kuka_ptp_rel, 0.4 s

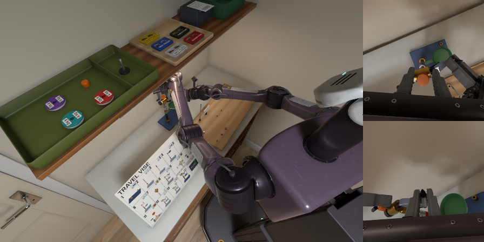R joints 67 5 -81 52 -11 -5 -63, 735 163 217, 64 68 -35, 29 -64 -71, 12. L joints 62 1 -13 51 49 -105 139, 713 232 267, 20 0 -98, -2 -100 0, 33. Torso joints 834. Base. Camera 15 390 988, 55 -20 -81, -41 -91 -5

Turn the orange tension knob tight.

R: GRIP(0.2)
L: PTP_REL {A1 -0.22, A2 -0.13, A3 0.56, A4 0.16, A5 0.12, A6 0.07, A7 -0.15}
L: GRIP(0.4)
